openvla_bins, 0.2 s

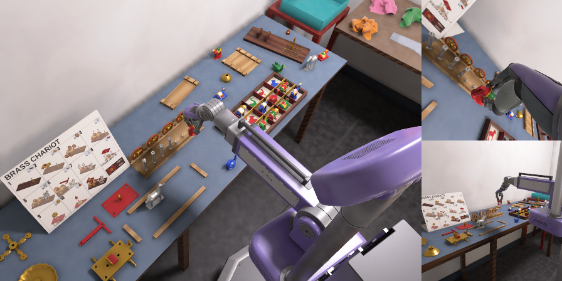R -73 -65 1513, 7 46 88, -78 -53 34, 18, tips 15 30 121, 24 64 123, 6 63 123, -8 28 69, -16 30 60. Base. Camera 1405, 5 -57 -82

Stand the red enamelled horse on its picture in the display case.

163 103 147 128 128 128 10 128 128 128 128 128 128 128 128 128 128 128 128 128 128 128 128 128 128
